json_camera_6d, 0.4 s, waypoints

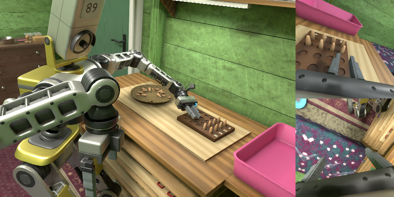R -102 166 523, -6 90 43, 23 -41 88, 110. L 242 87 1153, 42 69 -59, -83 3 -56, 25. Base. Camera 636, 6 -90 -43
{"right": {"position": [-0.102, 0.166, 0.523], "rotation": [-0.971, -0.154, 0.183, 0.232, -0.410, 0.882], "gripper": 0.110}, "left": {"position": [0.242, 0.087, 1.153], "rotation": [0.367, -0.722, -0.586, -0.830, 0.031, -0.557], "gripper": 0.025}, "base": [0.000, 0.000, 0.000]}

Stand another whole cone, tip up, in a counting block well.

{"right": {"position": [-0.102, 0.166, 0.523], "rotation": [-0.971, -0.154, 0.183, 0.232, -0.410, 0.882], "gripper": 0.110}, "left": {"position": [0.201, 0.059, 1.192], "rotation": [0.736, -0.602, -0.310, -0.528, -0.224, -0.819], "gripper": 0.025}, "base": [0.000, 0.000, 0.000]}
